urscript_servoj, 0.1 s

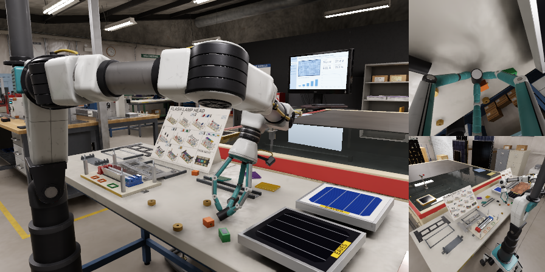R joints 97 65 -112 92 -78 96 -2, 386 -370 32, -43 -1 -90, -80 -45 39, 23, tips 0 -20 199, 16 10 199, -13 8 198. Torso joints 380. Base. Camera -93 -925 374, 59 79 -18, 80 -60 -2
servoj([1.6866, 1.1429, -1.9628, 1.6021, -1.3647, 1.6707, -0.0426])
rq_move(222)
set_thumb([0.000, -0.020, 0.199])
set_index([0.016, 0.010, 0.199])
set_middle([-0.013, 0.008, 0.198])
set_torso([0.380])
set_base([0.000, 0.000, 0.0000])

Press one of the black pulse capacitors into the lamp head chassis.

servoj([1.7617, 1.1954, -1.9643, 1.8929, -1.5990, 1.6269, 0.4380])
rq_move(243)
set_thumb([0.000, -0.016, 0.198])
set_index([0.012, 0.005, 0.198])
set_middle([-0.013, 0.007, 0.198])
set_base([0.000, 0.000, -0.0001])
